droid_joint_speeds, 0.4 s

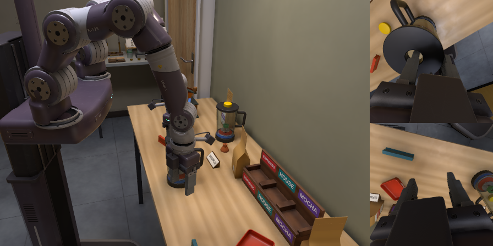R joints 11 29 35 96 0 20 131, 414 -260 199, -1 0 -100, -62 79 1, 60. L joints -33 32 34 89 1 25 3, 391 -23 204, 0 0 -100, -49 -87 1, 45. Torso joints 865. Base. Camera 405 -928 746, 2 89 -46, 100 -2 1

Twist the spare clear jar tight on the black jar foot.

[0.00, 0.00, 0.00, 0.00, 0.00, 0.00, 0.00, 0.36, 0.00, 0.09, 0.03, -0.05, 0.00, -0.08, -0.01, 0.62, 0.000, 0.000, 0.000, 0.000]
